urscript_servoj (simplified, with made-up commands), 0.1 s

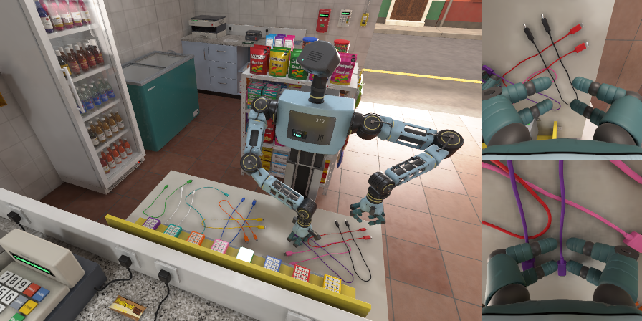R joints 52 1 -92 71 54 -76 106, 379 65 -9, 0 0 -100, 87 -50 0, 10, tips 19 -13 108, 19 13 108, -19 14 108, -19 -13 108. L joints 48 91 -72 139 71 -74 -39, 298 305 145, 0 0 -100, 0 100 0, 25, tips 19 21 109, 19 -20 109, -19 -20 109, -19 20 109. Torso joints 783. Base. Camera 1150 61 1013, -75 -28 -61, -35 94 0
right: servoj([0.8999, 0.0182, -1.6071, 1.2468, 0.9355, -1.3306, 1.8428])
right: rq_move(233)
right: set_thumb([0.019, -0.013, 0.108])
right: set_index([0.019, 0.013, 0.108])
right: set_middle([-0.019, 0.014, 0.108])
right: set_ring([-0.019, -0.013, 0.108])
left: servoj([0.8317, 1.5820, -1.2653, 2.4185, 1.2399, -1.2847, -0.6821])
left: rq_move(198)
left: set_thumb([0.019, 0.021, 0.109])
left: set_index([0.019, -0.020, 0.109])
left: set_middle([-0.019, -0.020, 0.109])
left: set_ring([-0.019, 0.020, 0.109])
set_torso([0.783])
set_base([0.000, 0.000, 0.0000])

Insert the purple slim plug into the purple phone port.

right: servoj([0.8953, 0.0141, -1.6106, 1.2305, 0.9342, -1.3236, 1.8373])
right: rq_move(248)
right: set_thumb([0.019, -0.009, 0.109])
right: set_index([0.019, 0.009, 0.109])
right: set_middle([-0.019, 0.014, 0.109])
right: set_ring([-0.019, -0.013, 0.109])
left: servoj([0.8332, 1.5808, -1.2638, 2.4168, 1.2428, -1.2868, -0.6837])
